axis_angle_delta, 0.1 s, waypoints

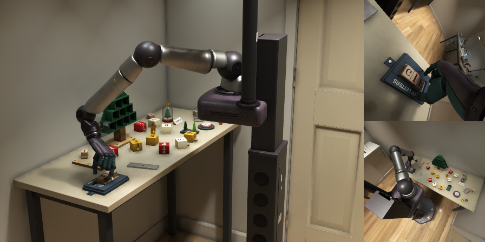R 448 374 52, 8 29 -95, -99 12 -5, 33, tips 15 15 124, 15 82 125, 7 44 74, -10 40 66, -22 39 58. Base. Camera -609 1922 863, 40 -86 -31, -91 -42 -1

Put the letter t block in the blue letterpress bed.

position: 3.0 -2.9 4.1; rotation: 0.03 0.08 -1.00 17.7; gripper: 3.2; thumb: 0.1 -0.1 0.0; index: 0.0 -0.4 0.0; middle: 0.0 0.0 0.1; ring: 0.0 0.0 -0.1; little: 0.0 0.0 0.1
base: 0.0 0.0 0.0
